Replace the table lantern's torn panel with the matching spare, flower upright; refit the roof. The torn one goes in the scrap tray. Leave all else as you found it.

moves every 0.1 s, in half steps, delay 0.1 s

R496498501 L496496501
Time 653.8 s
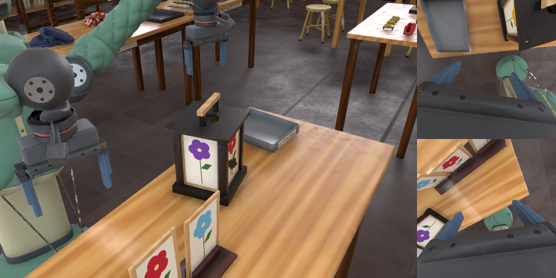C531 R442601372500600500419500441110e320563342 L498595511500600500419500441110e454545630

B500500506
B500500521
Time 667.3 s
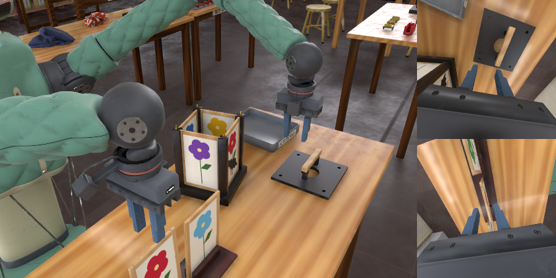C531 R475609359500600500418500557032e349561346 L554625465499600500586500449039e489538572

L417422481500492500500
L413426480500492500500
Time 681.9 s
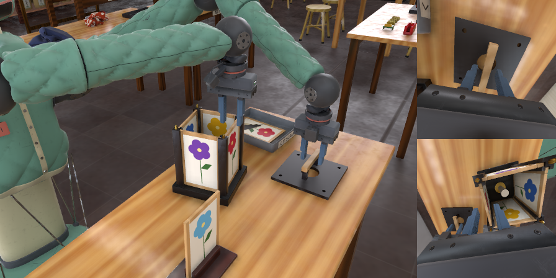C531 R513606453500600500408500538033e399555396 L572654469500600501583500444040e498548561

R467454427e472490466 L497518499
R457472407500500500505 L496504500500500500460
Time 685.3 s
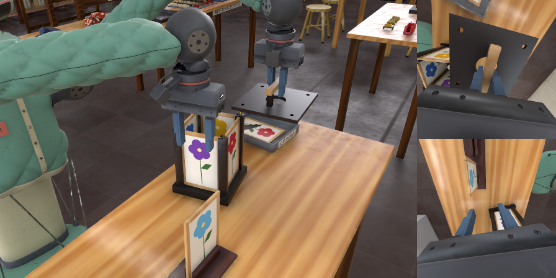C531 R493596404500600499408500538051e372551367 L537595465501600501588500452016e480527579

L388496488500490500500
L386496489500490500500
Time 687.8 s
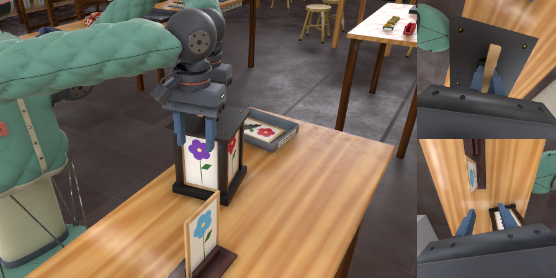C531 R493596404500600499408500538051e373551367 L499607461500600501593500462016e473521581

hold
hold
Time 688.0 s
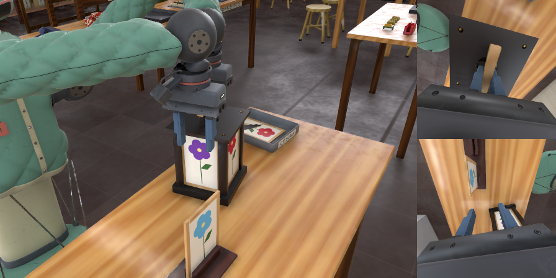C531 R493596404500600499408500538051e373551367 L500607461500600501593500462038e473521581

hold
L496496501
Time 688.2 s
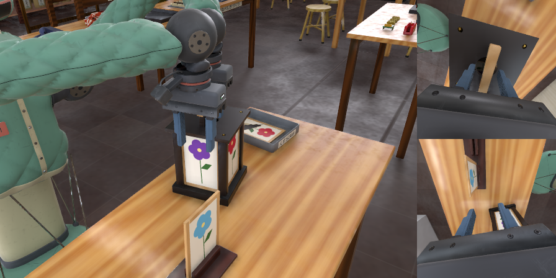C531 R494596404500600499408500538051e373551367 L500607460500600501593500462050e473521581

L496494501
L496480501
L498460501
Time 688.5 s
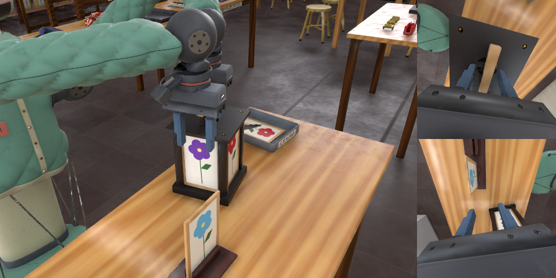C531 R493596404500600499408500538051e373551367 L499606461500600501593500462050e473521581

L498434501
L500414506499500498507
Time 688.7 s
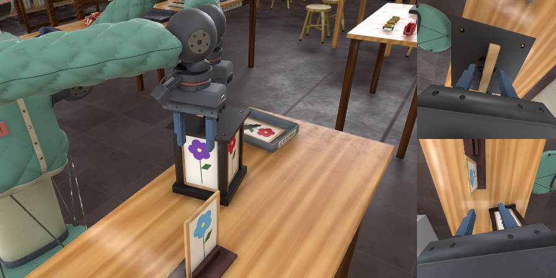C531 R494596404500600499408500538051e373551367 L500602461500600501593500462050e471520582

L512410525e491498516
L525420546500500500516e497510531
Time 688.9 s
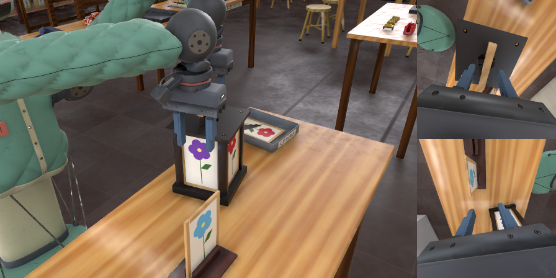C531 R493596404500600499408500538051e373551367 L500593462501600500593499462050e469518585

L537438563e503520540
L540452568502500499504e503522540
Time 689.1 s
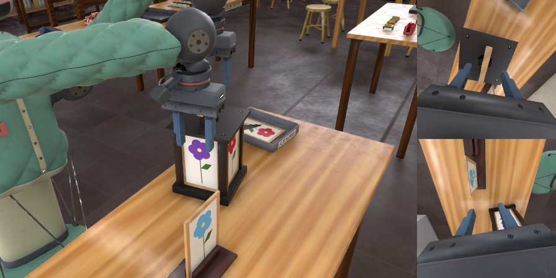C531 R493596404500600499408500538051e373551367 L503585467500600500593500462066e468520591

L532468554
L518480536
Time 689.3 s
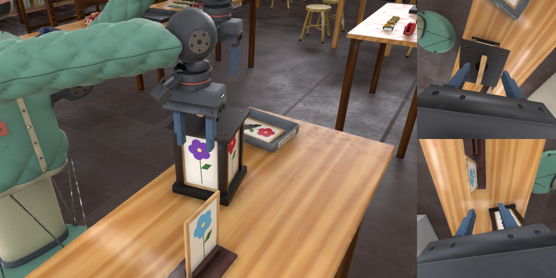C531 R494596404500600499408500538051e373551367 L508581474501600500593500462070e468523596

L507488517
hold
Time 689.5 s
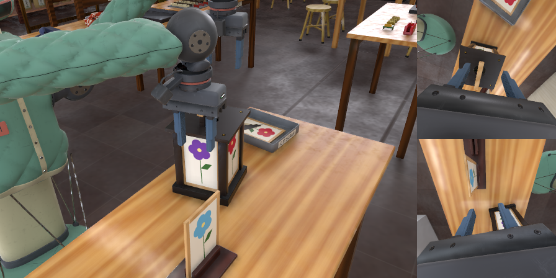C531 R494596404500600499408500538051e372551367 L510580477501600501593500462070e468523597

hold
hold
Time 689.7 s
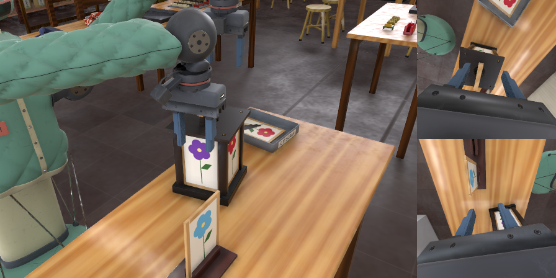C531 R493596404500600499408500538051e372551367 L510579478501600501593500462070e468523597

L498496501
hold
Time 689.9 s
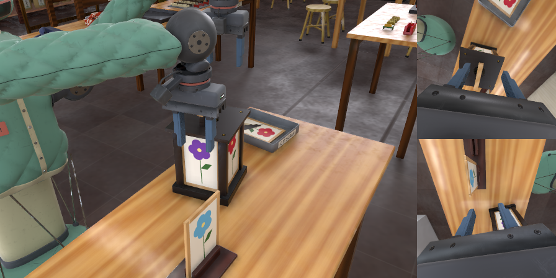C531 R493596404500600499408500538051e373551367 L510579478501600501593500462070e468523597

hold
hold
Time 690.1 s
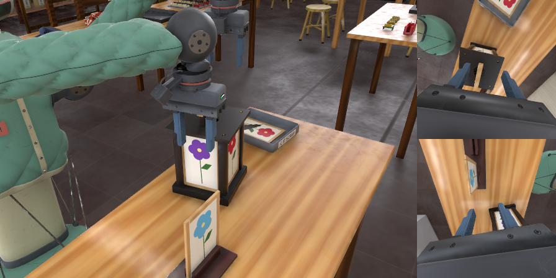C531 R494596404500600499408500538051e373551367 L510579478501600501593500462070e468523597

hold
hold
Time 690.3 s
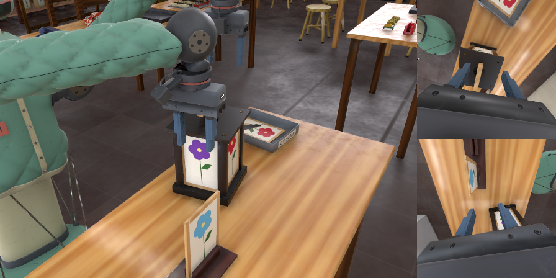C531 R493596404500600499408500538051e373551367 L510579478501600501593500462070e468523597

hold
hold
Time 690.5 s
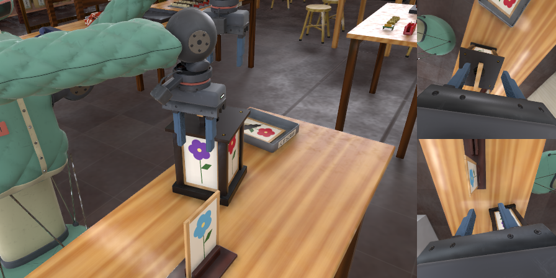C531 R493596404500600499408500538051e373551367 L510579478501600501593500462070e468523597

hold
hold
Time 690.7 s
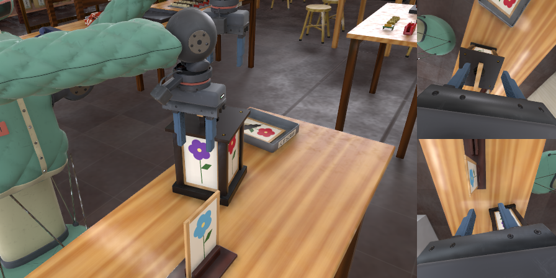C531 R493596404500600499408500538051e373551367 L510579478501600501593500462070e468523597

done
